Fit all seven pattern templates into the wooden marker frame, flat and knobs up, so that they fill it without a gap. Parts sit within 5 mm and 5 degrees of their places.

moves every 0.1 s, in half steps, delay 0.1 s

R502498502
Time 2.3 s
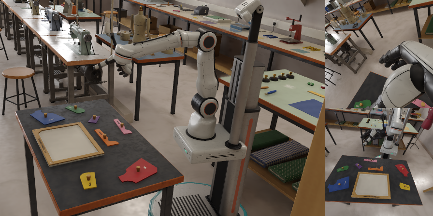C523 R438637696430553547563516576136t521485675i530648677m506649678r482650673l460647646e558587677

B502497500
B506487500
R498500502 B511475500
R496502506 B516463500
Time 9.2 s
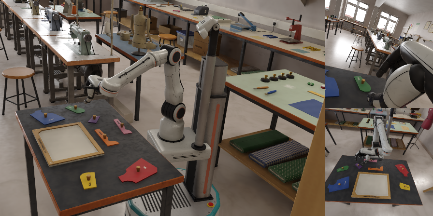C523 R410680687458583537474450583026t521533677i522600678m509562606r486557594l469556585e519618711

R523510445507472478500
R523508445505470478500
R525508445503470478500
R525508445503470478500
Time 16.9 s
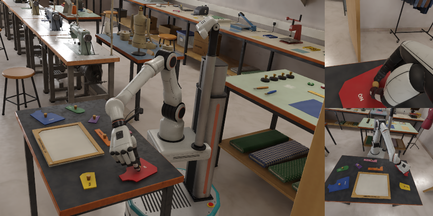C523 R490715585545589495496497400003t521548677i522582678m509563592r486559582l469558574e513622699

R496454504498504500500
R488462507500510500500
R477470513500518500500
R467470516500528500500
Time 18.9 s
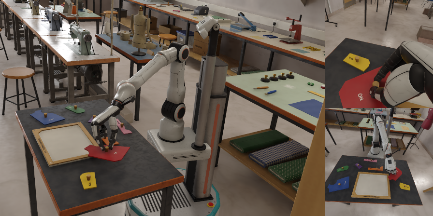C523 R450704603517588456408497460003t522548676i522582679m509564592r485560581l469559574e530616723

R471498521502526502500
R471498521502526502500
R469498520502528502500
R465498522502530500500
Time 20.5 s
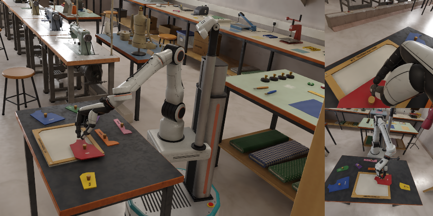C523 R415704626472589464418498558000t523554675i524574677m509564592r485560581l469559574e521618711

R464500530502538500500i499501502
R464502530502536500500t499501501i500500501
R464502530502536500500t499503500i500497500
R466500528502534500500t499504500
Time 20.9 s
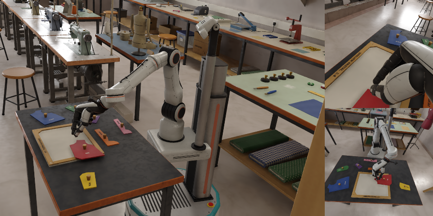C523 R406704633464589473438498578000t522554676i524575678m508562606r486557594l470556585e515620704

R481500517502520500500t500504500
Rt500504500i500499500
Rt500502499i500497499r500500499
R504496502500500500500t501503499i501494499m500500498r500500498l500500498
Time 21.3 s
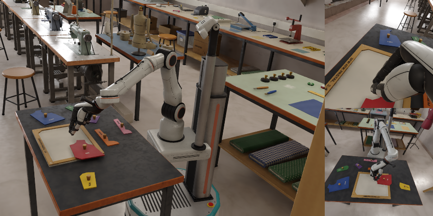C523 R404704635461589477445498583000t521557677i523575679m508562606r486557594l470556585e513621701

R520486505500502498500t500498500i500501500l500500499
R540472506502504498500t500487500i498518502m500500499r501500500
R566462505504504496500t500480500i497525501m500500501r500500501l501500501
R586464507504506494500t500481500i498525501
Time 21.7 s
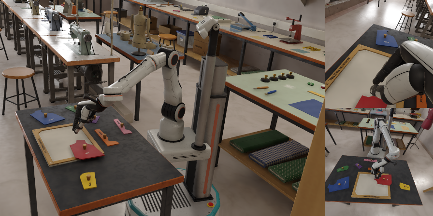C523 R412699635462590479447497584008t521544677i522587681m508562604r486557593l470556584e517620704

R588470509504506492500t500489500i499515498m500500501
R578478508504506492500i500505498
R558496505504506494500
R542510504504504496500i500500499
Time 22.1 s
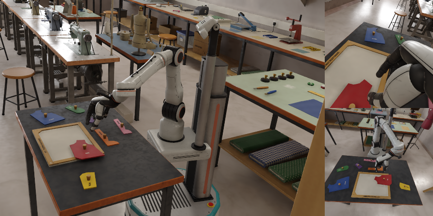C523 R428695637464592483450497587025t521534677i522599678m509562605r486557593l470556584e522618708

R522512503502502496500
hold
hold
hold
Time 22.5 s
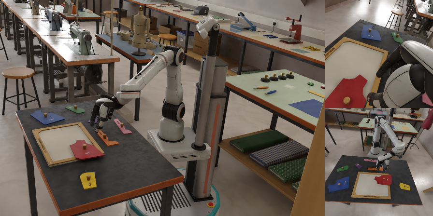C523 R431697637466593484451497587026t521533677i522599678m509562605r486557593l470556584e522618708

R498502498500492500500
R494506494500486500500
R493510490498478502500
R491512485498470504500
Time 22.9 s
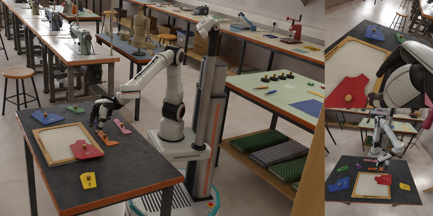C523 R430698635467592481443497582026t521533677i522599678m509562605r486557593l470556584e523618710

R487512483498468504500
R485512481496466502500
R487512481496464502500
R489512483496464504500
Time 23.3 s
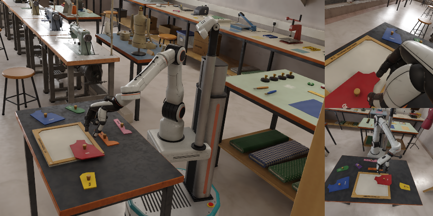C523 R427702630472592472424497565026t521533677i522599678m509562605r486557593l470556584e525617714

R487512483496464504500
R487510481496466502500
R485508481496466502500
R487510481496466504500
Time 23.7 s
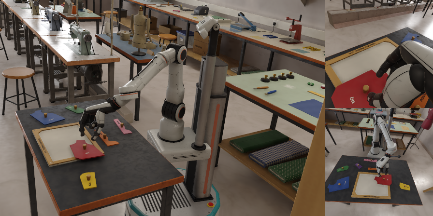C523 R425705625480591463410497542026t521533677i522599678m509562605r486557593l470556584e526617718

R487508483496468504500
R489504487496474502500
R492498492496482502500
R496498496496488502500
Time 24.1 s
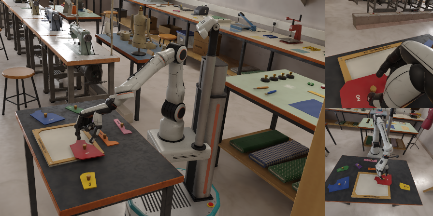C523 R422706621486590458403496524026t521533677i522599678m509562605r486557593l470556584e526616719

R498498500
R498498502500498500500
hold
hold
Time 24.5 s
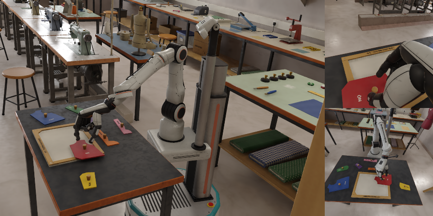C523 R422706621487590457402496521026t521533677i522599678m509562605r486557593l470556584e527616719

R502514502t500503500i499497500
R502528504i500497499
R502534504t500507499i500494499m500500496r500501496l500501497
R502526502t500504500i500496500m500500501r500500501l500500501
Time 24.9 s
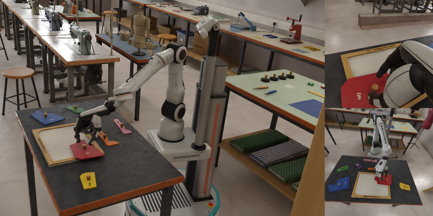C523 R422711621487590457402496521020t521537677i522596677m509562604r486557592l470556583e525617718

R502520502t500508500i500492501
R500512502t500510500i500490500r500500502l500499502
Rt500511500i501488500
Rt500500499i500497499m500501500
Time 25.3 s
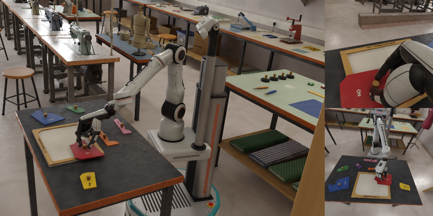C523 R422714621487590457402496521004t521548677i522585678m509561606r486557594l469555585e525617717

Rt500502499i500496499m500500496r500500497l501501497
Rt500503498i500496498m500499495r500500496l501501496
Rm500500495r500500496
Rt501504499i501496499m500500495r500500496l501501496
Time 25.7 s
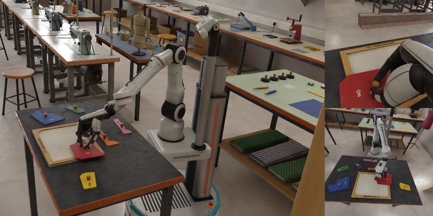C523 R422714621487590457402496521003t521548676i522583677m509562601r486557590l470556581e525617717

Rm500500495r500500496
Rm500500496r500501496l500501497
Ri500497499m500500496r500501496l500501497
Rm500500496r500501496l500501497
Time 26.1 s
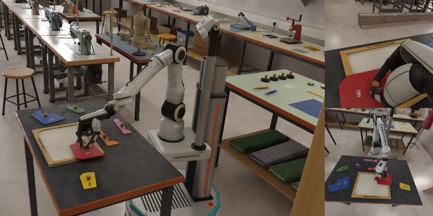C523 R422714621487590457402496521003t522548676i523583677m509562596r486558585l470558577e525617717

hold
Rm500501497r499502498l500501498
R500490502
R500480502
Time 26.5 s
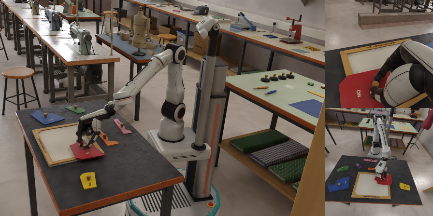C523 R422714621487590457402496521004t522548676i523583677m509563592r486559582l469559574e525617717

R502466502
R500458502
R494464508500506500500
R485476513500516500500
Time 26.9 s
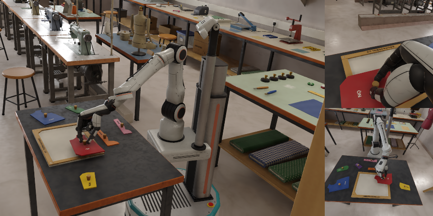C523 R422706621486589458403496523004t522548676i523583677m509563592r485560582l469559574e526616719

R477484519500524500500
R471486523500530500500
R467492526502536498500
R464498528502538498500
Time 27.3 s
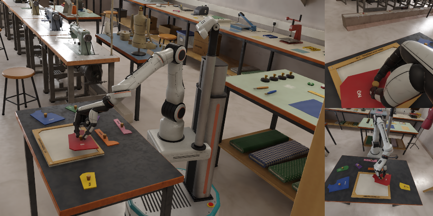C523 R415704626478590462410497544004t522548676i523583677m509563592r485560582l469559574e524617715

R464500530502538500500
R464500530502538500500
R464498528502538500500
R462500530502540500500
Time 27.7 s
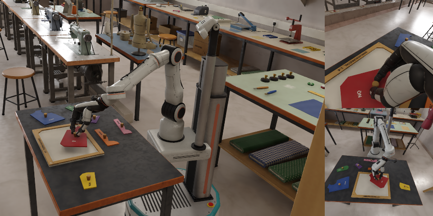C523 R407704633469590470426497567004t522548676i523583677m509563592r485560582l469559574e518619708

R464500530504540500500
R464500530504538500500
R464500530502538502500
R464500532502538502500
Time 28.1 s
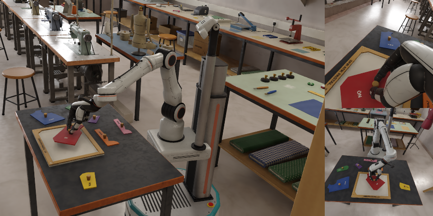C523 R399704640462591481449496586004t522548676i523583677m509563592r485560582l469559574e510622700

R466500530502538500500
R464498530504538500500
R464500532504538500500
R466500532502538500500
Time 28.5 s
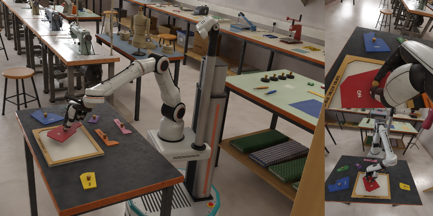C523 R391704647459591495475494597004t522548676i523583677m509563592r485560582l469559574e500628692

R466500532502538502500
R466498530504536502500
R470502528504532500500
R477504525502528500500
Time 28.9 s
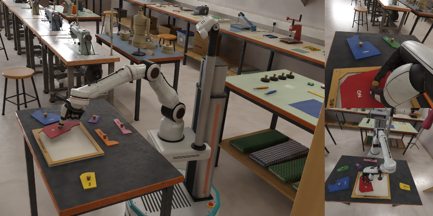C523 R384704654459591508502493600004t522548676i523583677m509563592r485560582l469559574e489637685

R483512517502520502500
R487518511502512502500
R494526508500506500500
R500526504
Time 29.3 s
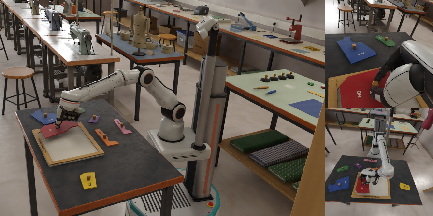C523 R381708656460591513513492599004t522548676i523583677m509563592r485560582l469559574e484643683

R502518502
R502502502500500502500
hold
hold
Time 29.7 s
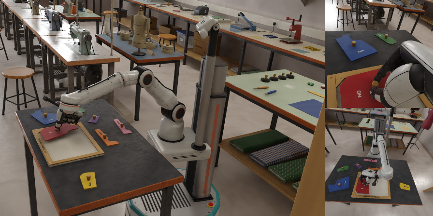C523 R381711657459590513514492599004t522548676i523583677m509563592r485560582l469559574e484643682

R502498500498500508500
R502500500497500514500
R502504500497498510500
R502506500
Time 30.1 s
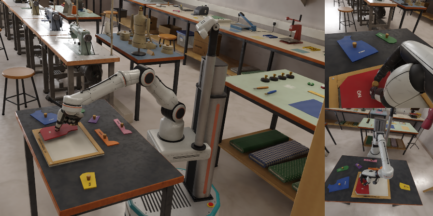C523 R381711656453588512513494599004t522548676i523583677m509563592r485560582l469559574e486641683

R500508502
R500508502
R502506502
R502504502
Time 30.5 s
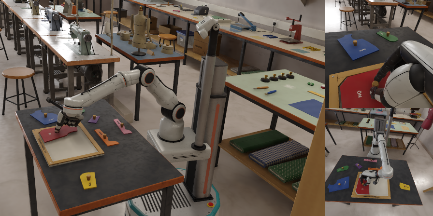C523 R381714656453588511513494599004t522548676i523583677m509563592r485560582l469559574e486641683

R496502504
R492500506
R492498506
R494498504500502500500
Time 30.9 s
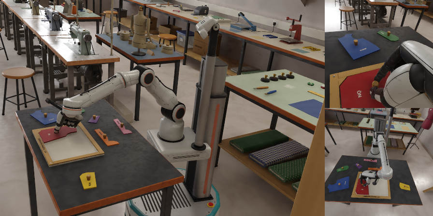C523 R379714656453588511513494599004t522548676i523583677m509563592r485560582l469559574e485642683

hold
R500500502
hold
R500498502
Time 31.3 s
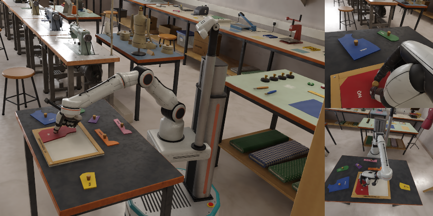C523 R379715656454588512514494599004t521548676i523583677m509563592r485560582l469559574e484642683

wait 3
R500496502t500501500i500499500
Rt500499500i500501500
Rt500499500i500501500
Rt501498500i500502500
Rt500497500i499503500
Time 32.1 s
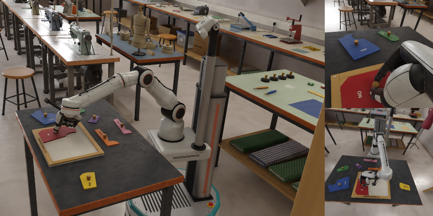C523 R378714656453588512514494599006t521546676i523584678m509563592r485560582l469559574e484643682

Rt500494500i499507500m500499502r500499502l500499502
Rt500489500i499513500m500501505r500500505l501498505
Rm500501506r500499505l500499505
Ri499507500m500500506r500500505l501498506
